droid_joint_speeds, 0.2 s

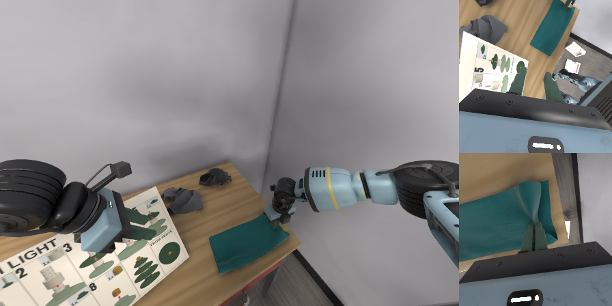R joints 95 39 -119 94 -97 58 43, 452 -235 842, 1 0 -100, 26 -97 0, 2. L joints 133 62 -115 143 -89 55 26, 324 163 1114, 27 -40 -88, -82 -57 1, 36. Torso joints 509. Base. Head -6 34. Camera 112 -9 1452, 82 -8 -57, -10 -100 0

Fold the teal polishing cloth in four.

[0.04, 0.01, 0.01, 0.04, 0.01, 0.04, 0.02, 0.98, 0.00, 0.00, 0.00, 0.00, 0.00, 0.00, 0.00, 0.67, 0.000, 0.000, 0.000, 0.00, 0.00, 0.00]
